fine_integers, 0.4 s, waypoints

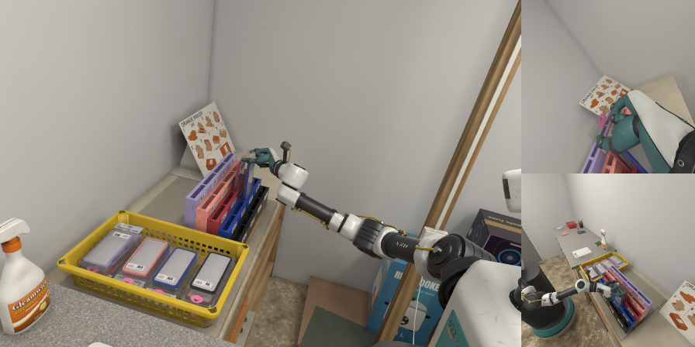R 565 -729 1123, 97 -11 -23, -9 -99 12, 40, tips 15 18 125, 21 42 64, 3 104 124, -10 38 59, -21 38 54. Base. Camera 385 428 1650, 10 -89 -45, -98 -17 13
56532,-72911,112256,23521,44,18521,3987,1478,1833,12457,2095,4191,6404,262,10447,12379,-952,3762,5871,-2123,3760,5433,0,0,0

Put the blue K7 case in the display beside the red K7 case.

56467,-72878,111151,23521,43,18514,2530,1456,2579,12377,2098,4198,6405,323,9565,12503,-1019,3778,5909,-2058,3743,5443,22,13,1
